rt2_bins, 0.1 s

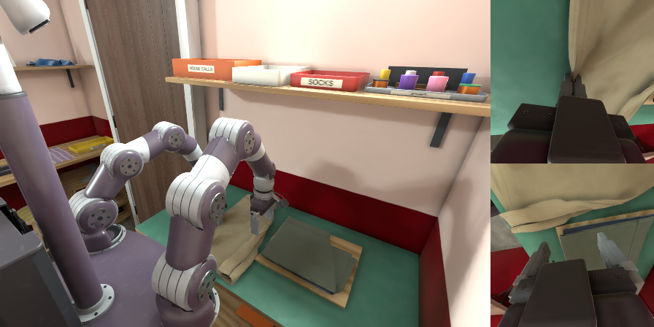R 463 -147 138, -1 -1 -100, 100 -1 -1, 94. L 483 88 21, 0 -16 -99, -1 -99 16, 7. Base. Camera -146 -471 717, 75 50 -43, 56 -83 1

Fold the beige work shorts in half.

0 127 135 126 128 128 128 0 128 132 128 128 128 128 239 128 128 128
